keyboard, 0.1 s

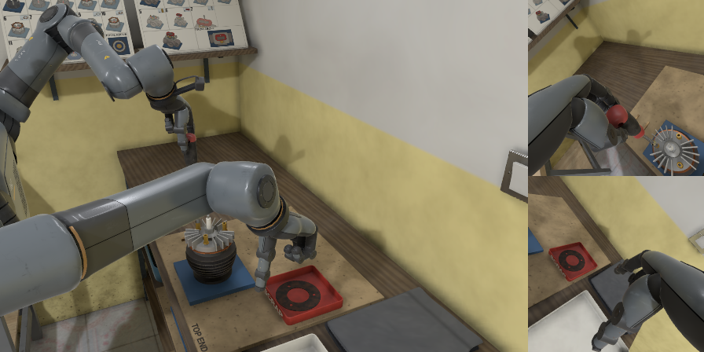R 28 455 598, 0 100 1, 68 0 73, 71, tips 17 -13 122, 29 105 124, 6 43 74, -13 40 66. L -188 367 950, 9 99 -5, 1 -5 -100, 19, tips 16 -28 123, 25 -67 125, 6 -60 123, -14 -43 57. Base. Camera 738, -1 43 90, 100 2 0

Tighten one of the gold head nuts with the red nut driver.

L> d2 s4 i1 e3 x15 B 0 0 -0.1
